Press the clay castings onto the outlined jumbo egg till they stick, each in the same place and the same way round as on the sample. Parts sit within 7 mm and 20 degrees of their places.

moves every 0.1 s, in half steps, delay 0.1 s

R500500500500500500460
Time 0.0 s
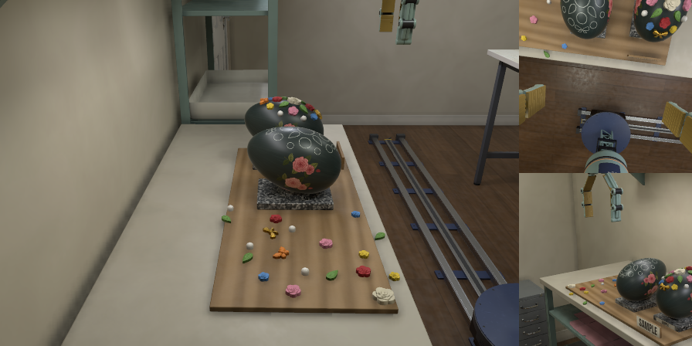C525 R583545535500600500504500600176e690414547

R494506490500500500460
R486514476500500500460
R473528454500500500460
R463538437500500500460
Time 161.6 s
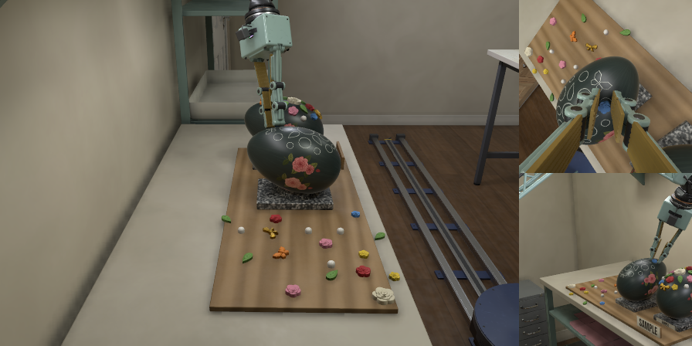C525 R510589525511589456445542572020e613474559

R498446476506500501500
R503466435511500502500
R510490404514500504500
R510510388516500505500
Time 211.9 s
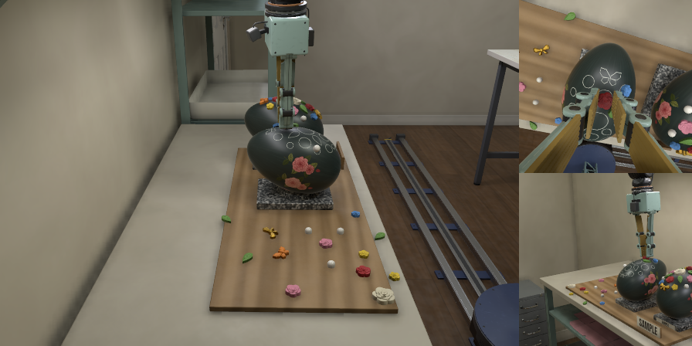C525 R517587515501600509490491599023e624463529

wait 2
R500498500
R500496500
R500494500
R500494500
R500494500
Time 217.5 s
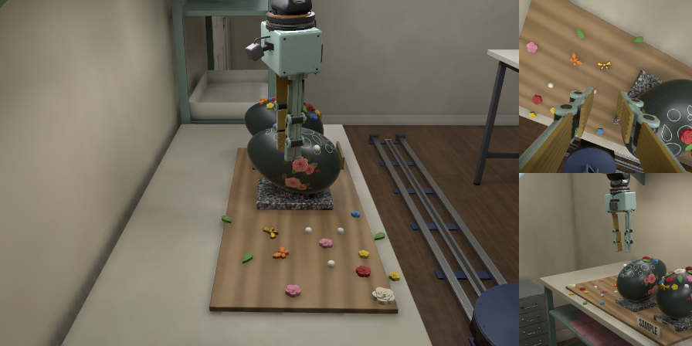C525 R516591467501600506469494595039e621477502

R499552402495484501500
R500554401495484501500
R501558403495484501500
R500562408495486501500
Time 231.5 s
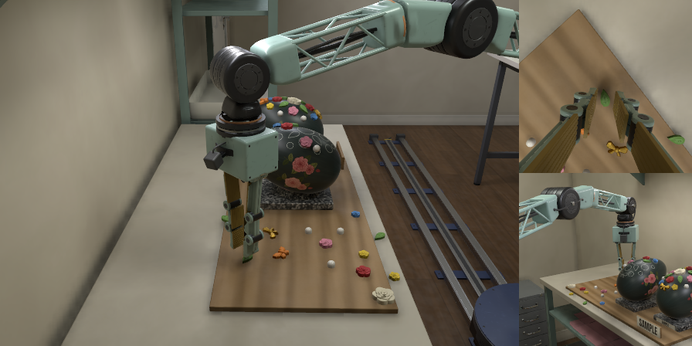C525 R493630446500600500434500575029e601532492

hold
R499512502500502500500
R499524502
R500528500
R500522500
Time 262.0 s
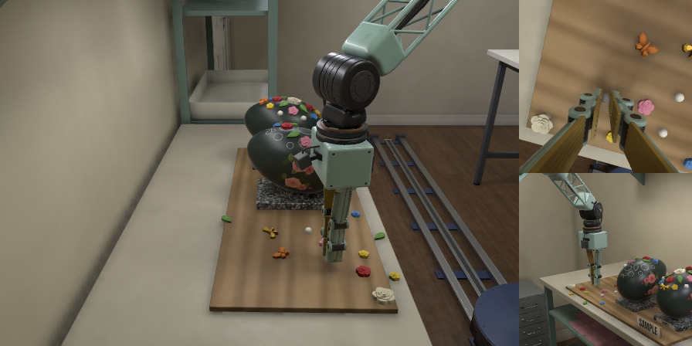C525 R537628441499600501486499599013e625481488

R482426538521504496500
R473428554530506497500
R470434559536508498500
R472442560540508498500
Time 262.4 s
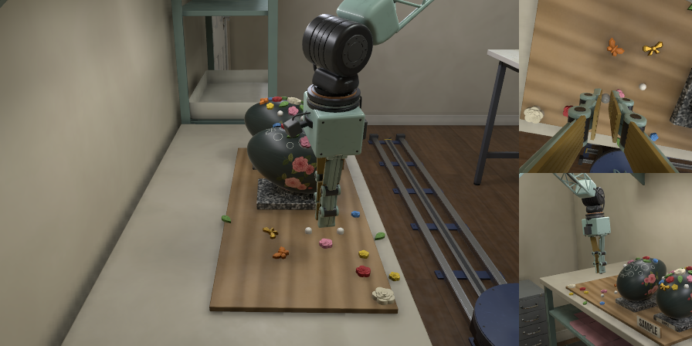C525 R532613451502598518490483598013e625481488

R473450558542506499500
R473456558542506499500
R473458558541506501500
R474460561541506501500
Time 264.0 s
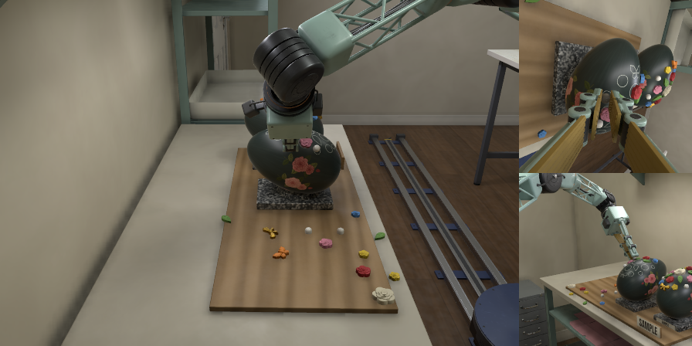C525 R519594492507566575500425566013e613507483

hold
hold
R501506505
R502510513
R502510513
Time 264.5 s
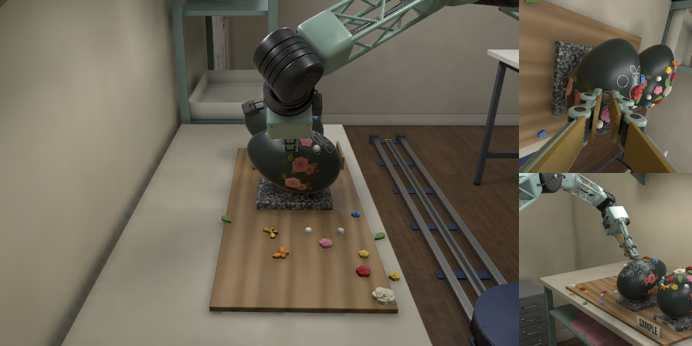C525 R519595493507566575500425566013e613507483

R501508510
R499506506
R500506504
R501504503
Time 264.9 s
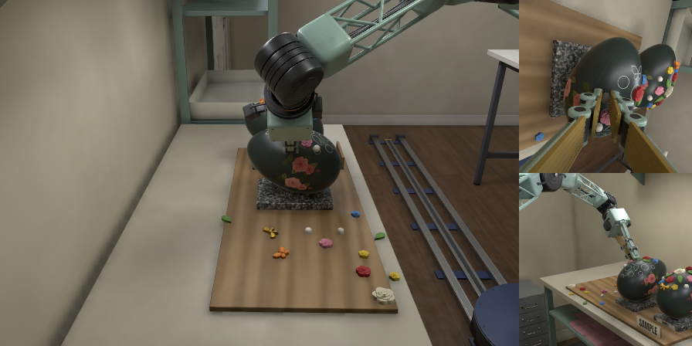C525 R519596495507566575500425566013e613506484

R501502503
hold
hold
hold
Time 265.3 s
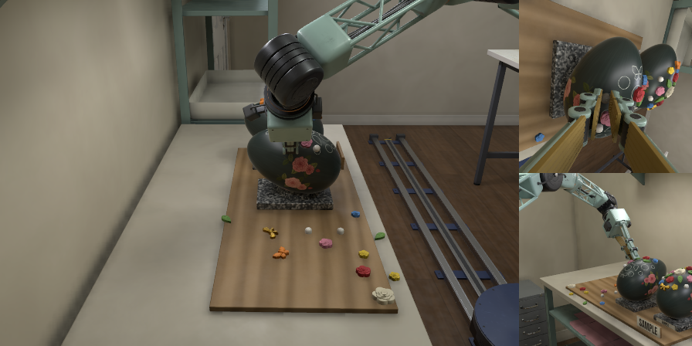C525 R519597495507566575500425566013e613506484

R500500500
R500498500500500500510
hold
hold
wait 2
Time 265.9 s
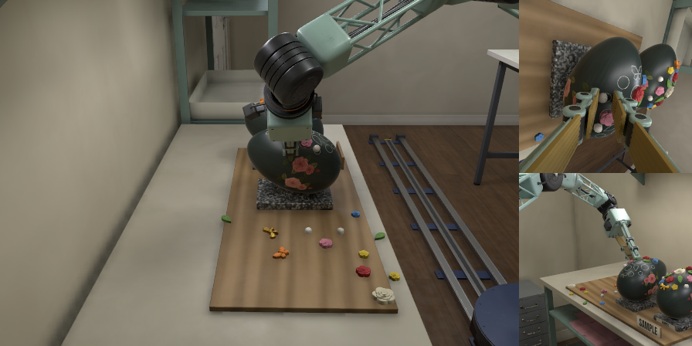C525 R519596496507566575500425566023e613506484

R499500497500500500492
hold
R500500500
hold
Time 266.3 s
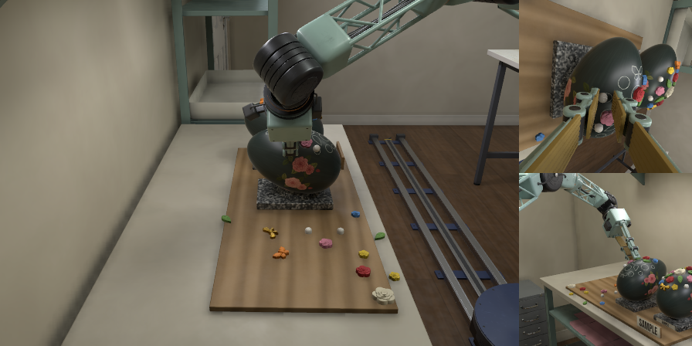C525 R519597495507566575500425566016e613506484

hold
hold
hold
R501498498
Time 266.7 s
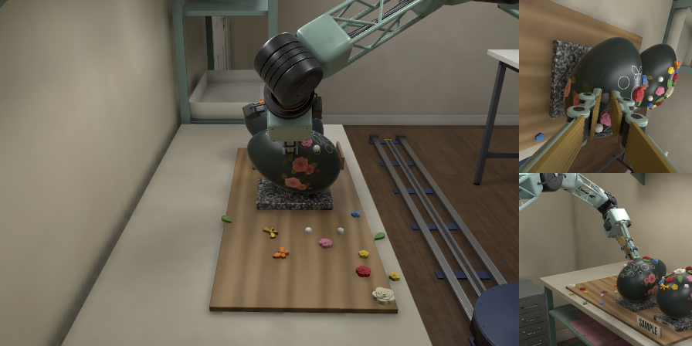C525 R519596495507566575500425566015e613506484

R499498497
R500496496
R500498496
R499498497
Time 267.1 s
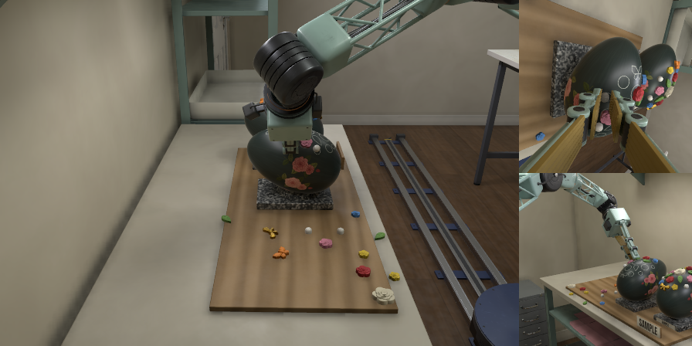C525 R519596495507566575500425566015e613506484

hold
hold
hold
R500502500
R501504498
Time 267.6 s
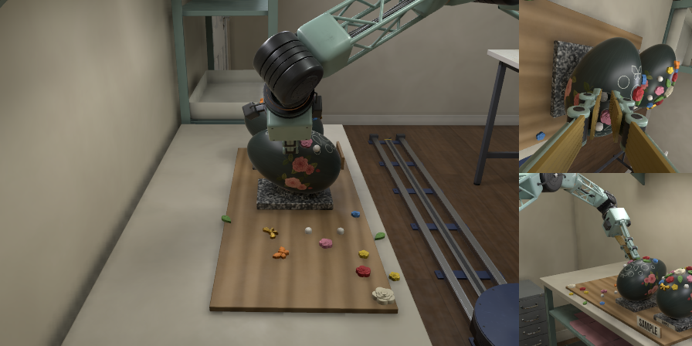C525 R519596494507566575500425566015e613506484

R500504500
hold
R501500503
R500498504
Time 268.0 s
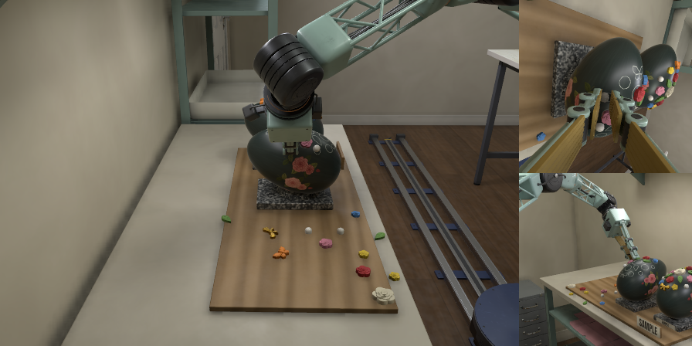C525 R519596494507566575500425566015e613506484

R500496504
R500494507
R500494507
R500494507
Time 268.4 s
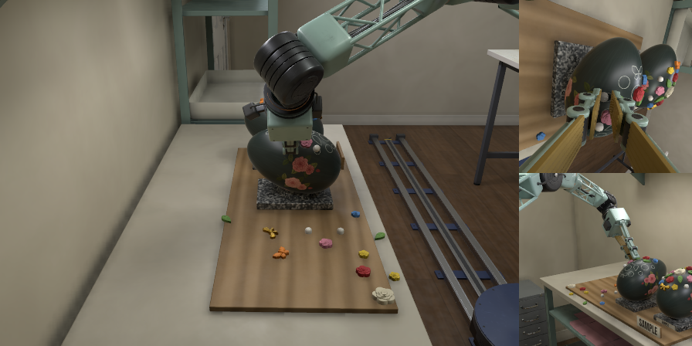C525 R519596495507566574500425567017e613505484

R500494504
hold
hold
hold
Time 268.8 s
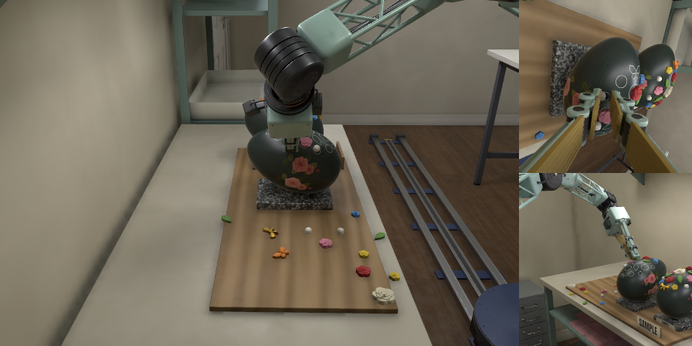C525 R519595495507567574500425567016e613505484

hold
R499502502
R500506500
R500508500
R500510500500500500505
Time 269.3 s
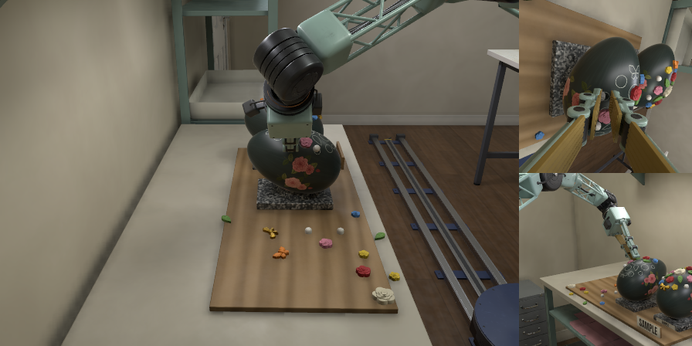C525 R519595495507566574500425566015e613505484

R500510500
R500510500
R500510500
hold
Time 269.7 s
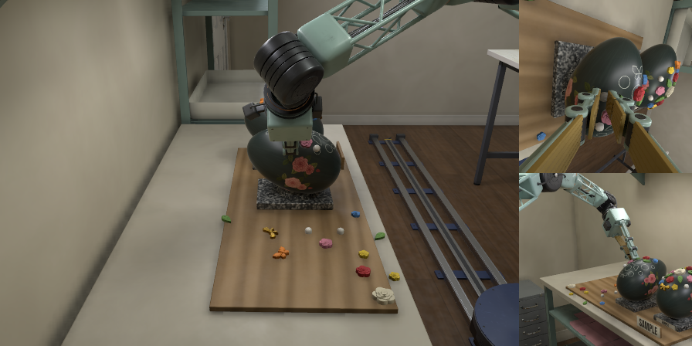C525 R519597494507566574500425567019e613506484

hold
hold
R500502500
hold
hold
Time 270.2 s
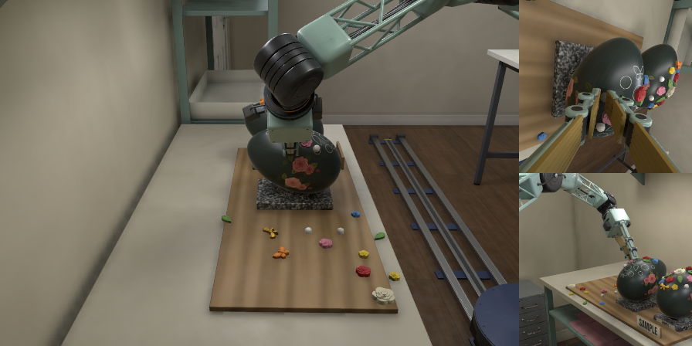C525 R519597494507566574500425567019e613507484

hold
hold
hold
R500500500
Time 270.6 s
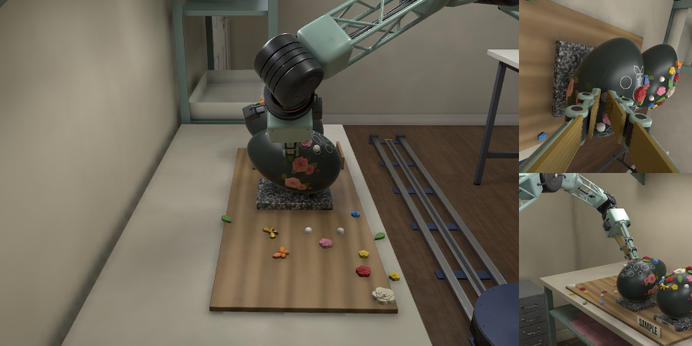C525 R519597494507566574500425567019e613507484

hold
hold
hold
hold
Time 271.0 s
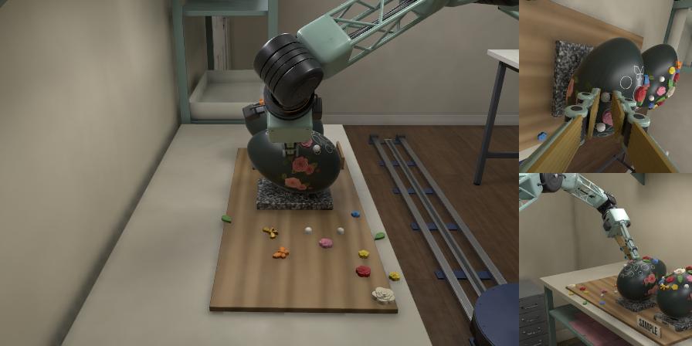C525 R519597494507566574500425567020e613507484

hold
R500502500
R499502502
R500504504
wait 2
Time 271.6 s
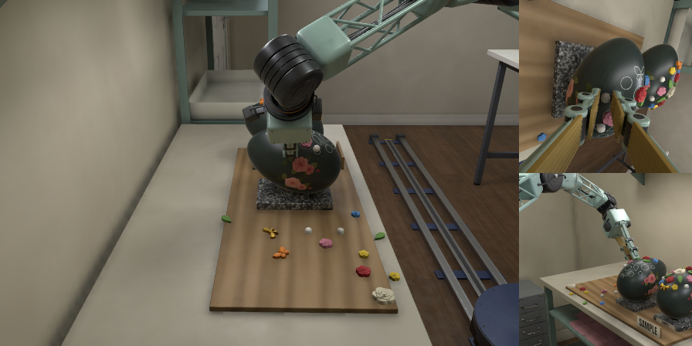C525 R519597495507566574500425567020e613507484

hold
R500500500500500500490
hold
hold
R500500500500500500496
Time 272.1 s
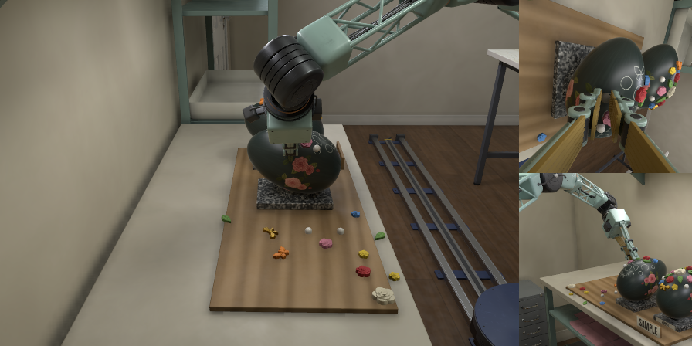C525 R519597495507566574500425566013e613507484

hold
R500500500500500500496
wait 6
R499498497
R500496496
R500494496
R499492497
R498494499
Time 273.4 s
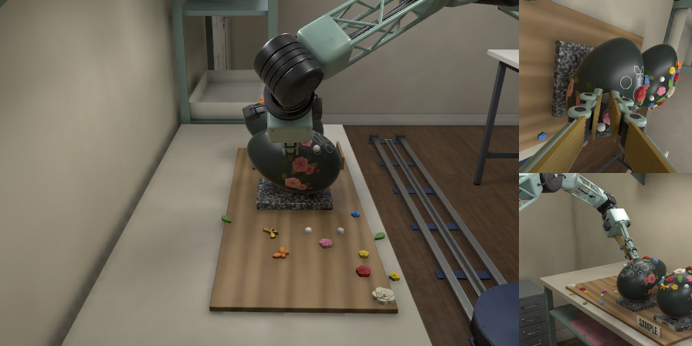C525 R519596494507566574500425566013e613507483

R499496502
R500498504
R501500505
R500502507
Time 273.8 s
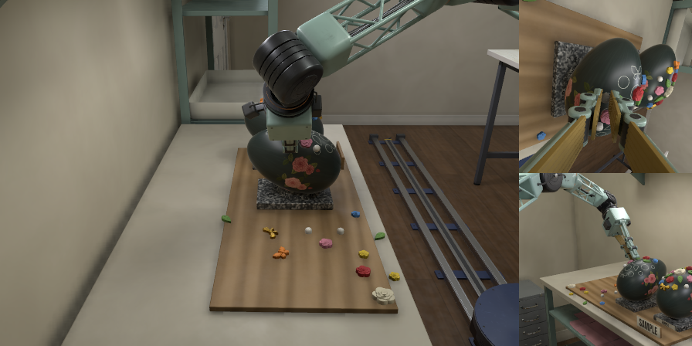C525 R519595494507566575500425566013e613506484

R499504506
R500504504
R501504503
hold
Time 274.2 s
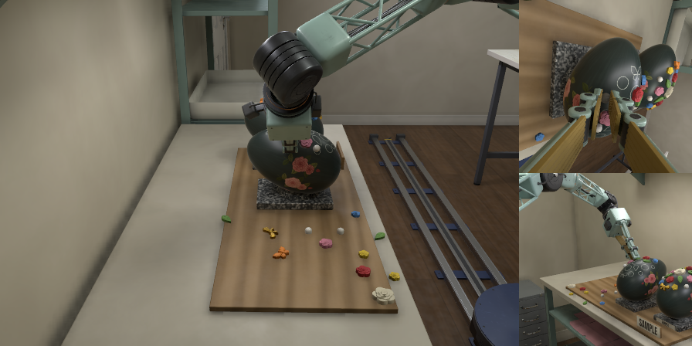C525 R519596495507566575500425566013e613506484

hold
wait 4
R500500500500500500510
hold
hold
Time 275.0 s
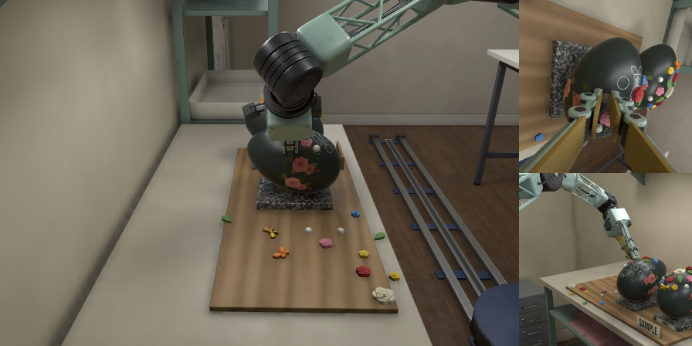C525 R519596496507566574500425567018e613506484

hold
hold
R501500498500500500492
hold
hold
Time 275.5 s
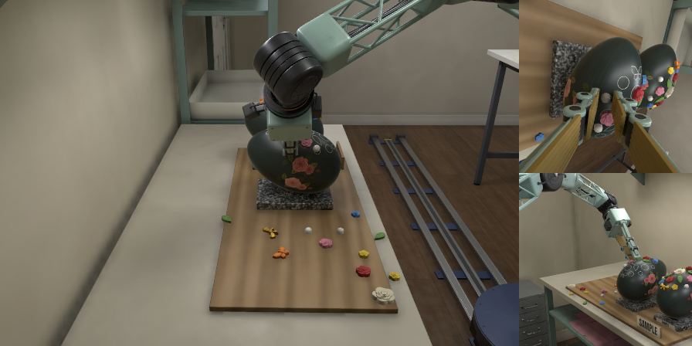C525 R519596495507566574500425567016e613506484

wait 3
R498498499
R498494499
R500494500
R500494500
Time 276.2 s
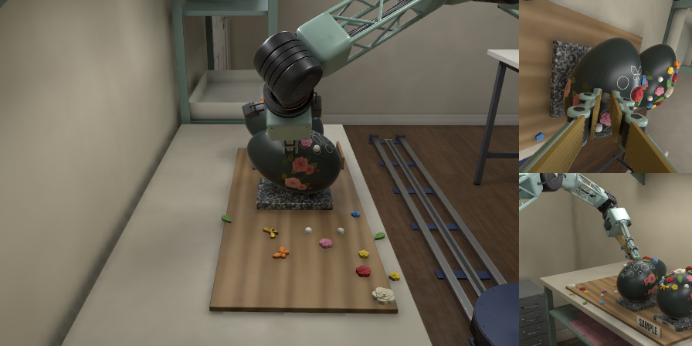C525 R519596495507566574500425567015e613505484

hold
hold
hold
hold
R501502503
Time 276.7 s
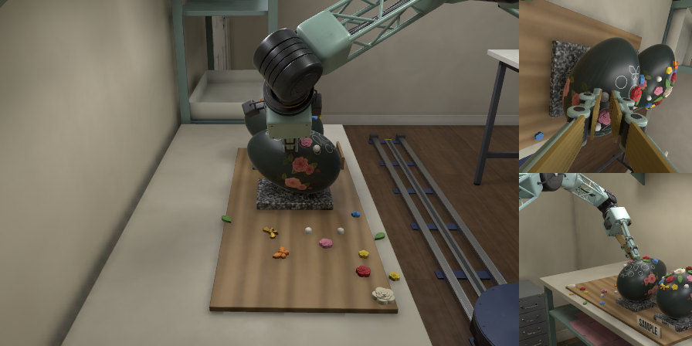C525 R519595495507566574500425567015e613505484

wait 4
R499502502
hold
hold
hold
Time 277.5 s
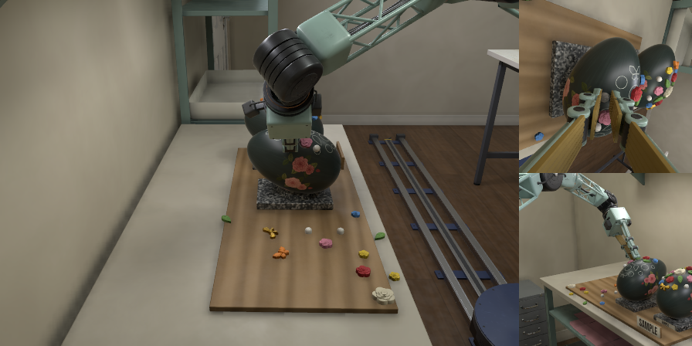C525 R519595495507566574500425567015e613505484

R500500500
R500498500
hold
R500498500500500500504
hold
R501502498
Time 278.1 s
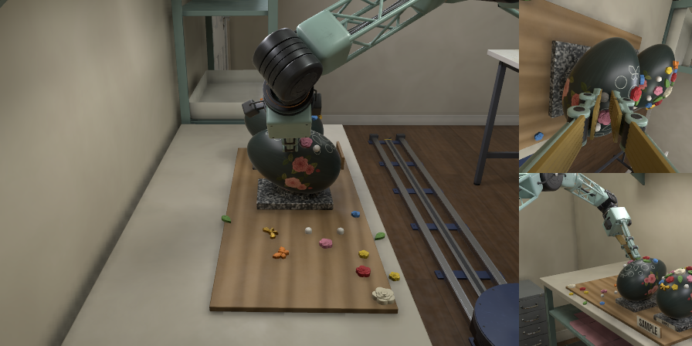C525 R519595495507566574500425567019e613505485

hold
hold
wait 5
R498500499500500500496
hold
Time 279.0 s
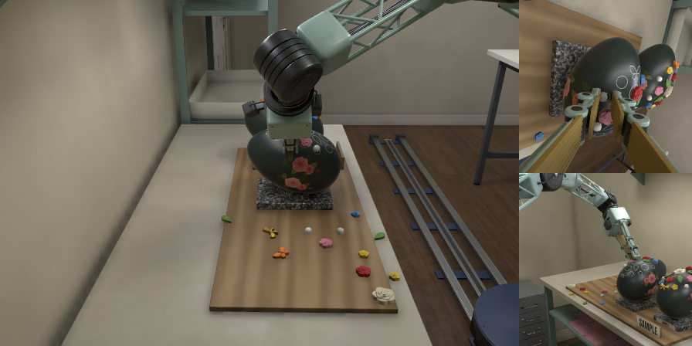C525 R519595495507566574500425567019e613506484

R500500500
R502498501
hold
R499498502
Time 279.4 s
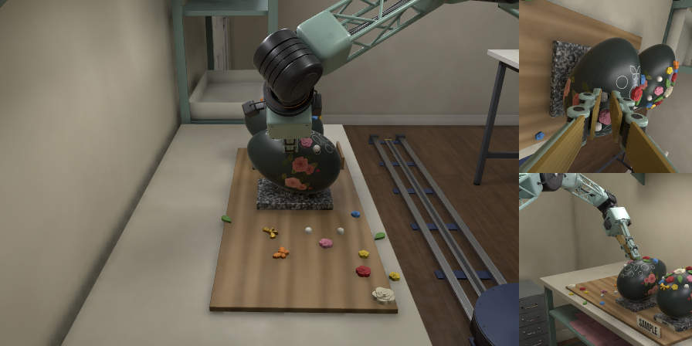C525 R519595495507566574500425567016e613505484

hold
R500498500
hold
R500500500
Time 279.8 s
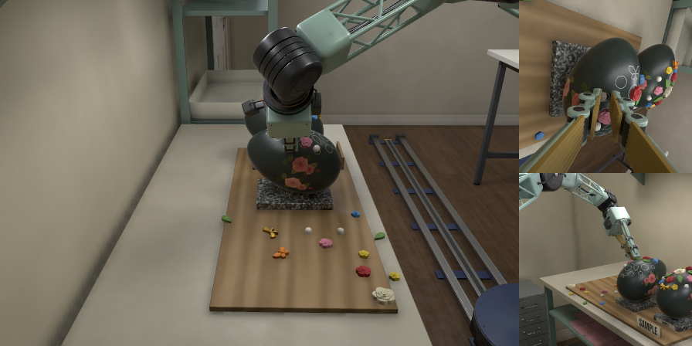C525 R518595495507566574500425567015e613505484

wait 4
R501502503
hold
R501502503
hold
hold
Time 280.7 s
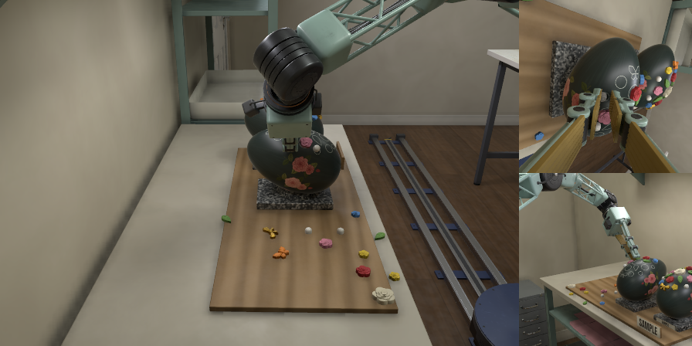C525 R519595495507567574500425567015e613505484

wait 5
R500500500
hold
hold
R500500500500500500504
R500502500
hold
R501504498
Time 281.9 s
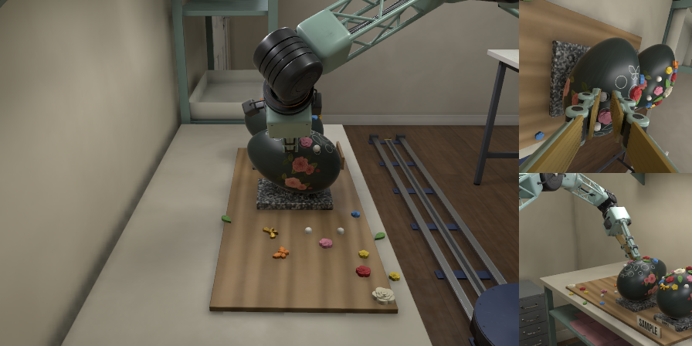C525 R519595495507567574500425567019e613505484

hold
R499502497
hold
hold
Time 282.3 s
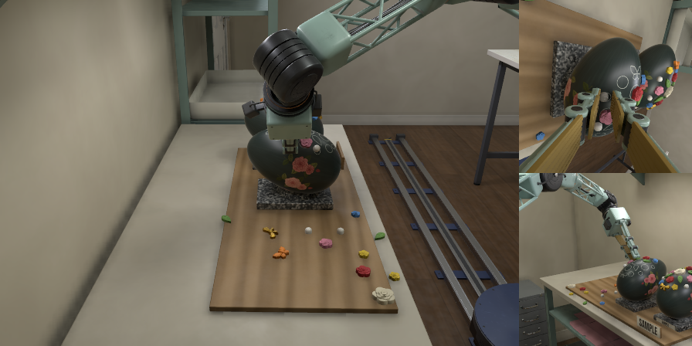C525 R518596495507567574500425567019e613506484

hold
hold
R500490488
R500478472500500500512
R509478452495500501500
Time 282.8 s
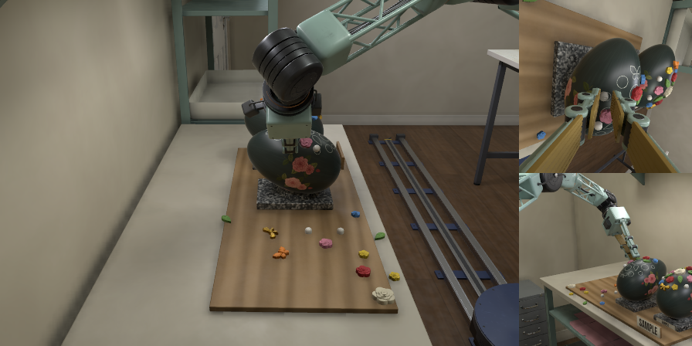C525 R518593492507567574500426567019e613507483

R523486437489502503500
R541504429481502505500
R550526430471504506500
R555534437465506508500
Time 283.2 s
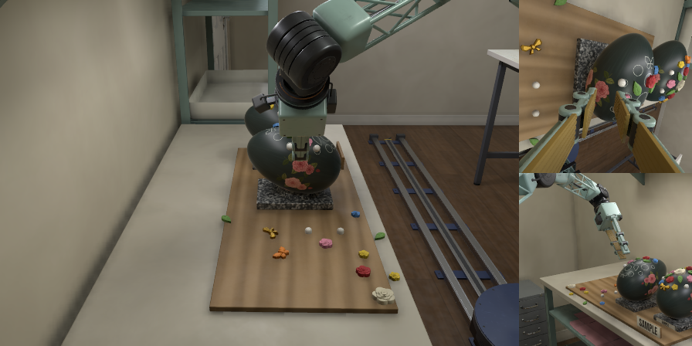C525 R526594478505576565504435575031e619498480

R555538442461508507500
R554538448459508506500
R549538455459508504500
R549540455459508504500
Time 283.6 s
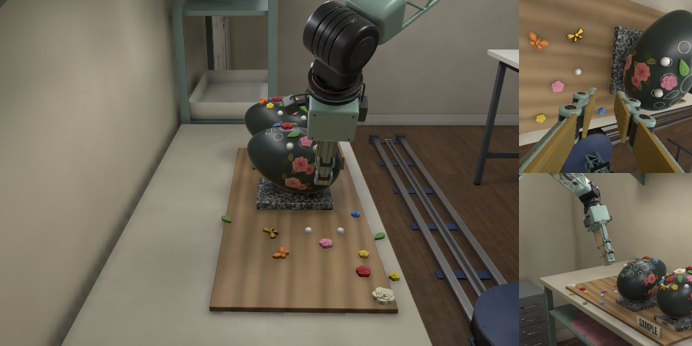C525 R537603466503589545511455589031e628481483

R548544456459508504500
R549546455459508504500
R549552455459508504500
R548560456461508503500
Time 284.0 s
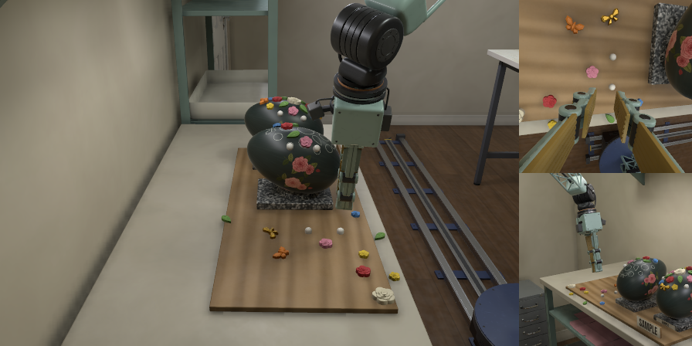C525 R548613456501598520517480597031e634468489

R545562462467506501500
R533560471474506501500
R522552483481504501500
R508542493
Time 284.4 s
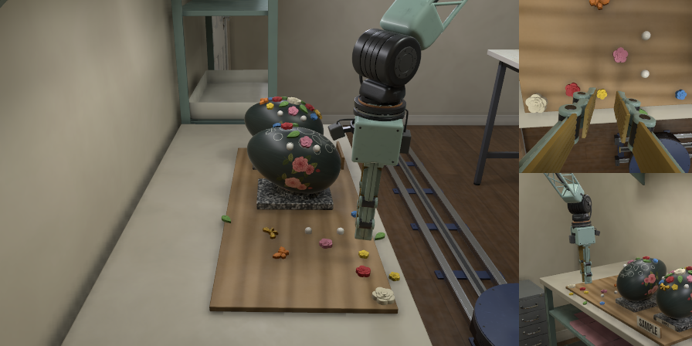C525 R555626449499600503521498598031e635466491

R503530499494500499500
R500514500497500498500
hold
hold
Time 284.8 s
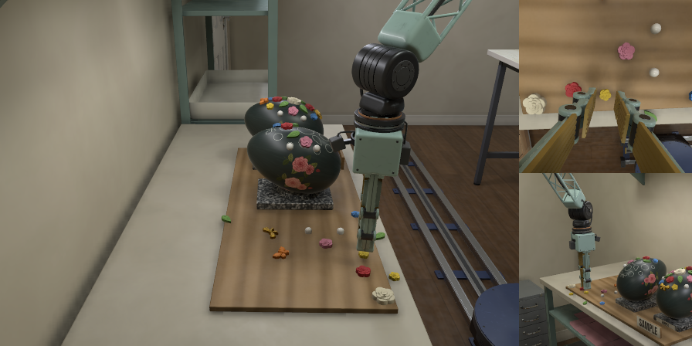C525 R555630449500600500521500598031e634468492

hold
R500512500500502500500
R500524500
R501528498
R503522499
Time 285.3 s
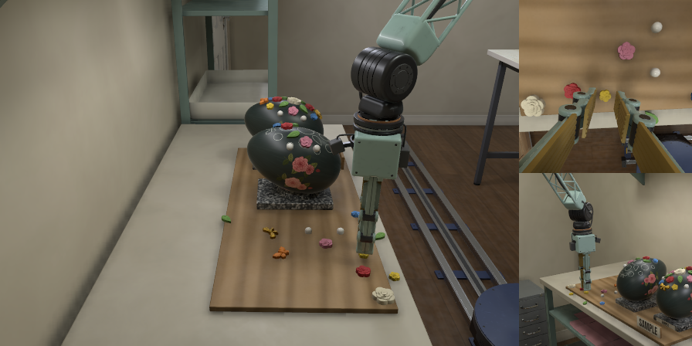C525 R555633449500600500522500598031e632470491

R502516501
R499512502
hold
hold
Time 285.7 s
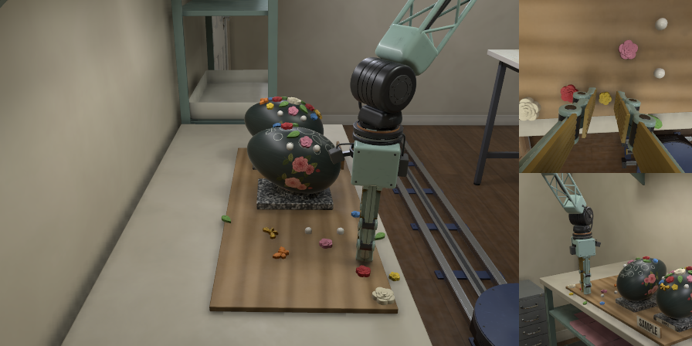C525 R555636449500600500522500598031e631471490

R500498500500500500485
hold
hold
hold
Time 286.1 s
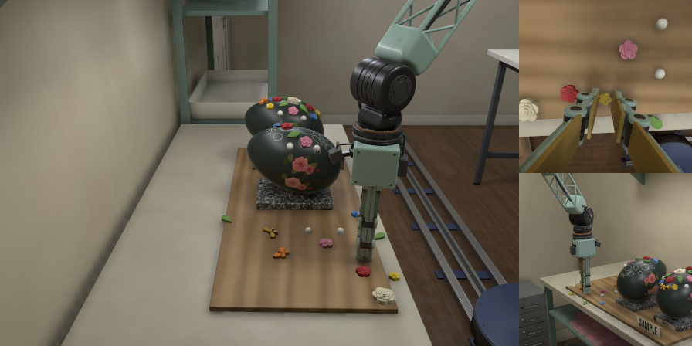C525 R555636449500600500522500598020e631471491

R500498500
R501482498
R499460502500502500495
R489436510503502499500
R477422524506500497500
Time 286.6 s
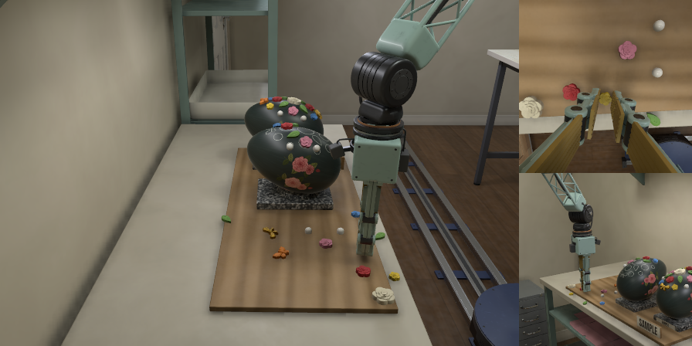C525 R555630449499600500522500597020e634467492

R462418538510500494500
R449424551515502495500
R441430558517502494500
R438432563519502495500
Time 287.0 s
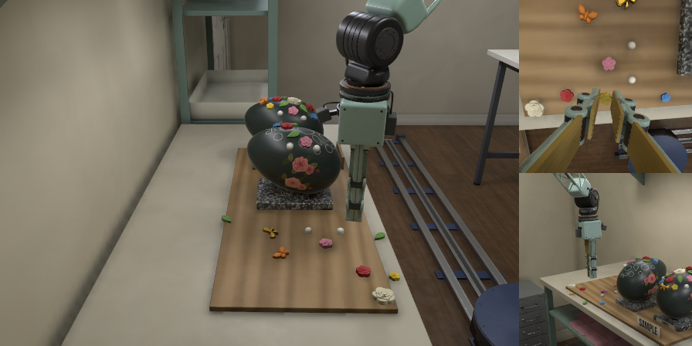C525 R547613458503600507523492597020e633465497

R437436565522502494500
R437440565524502495500
R434442566525502496500
R435444568525502496500
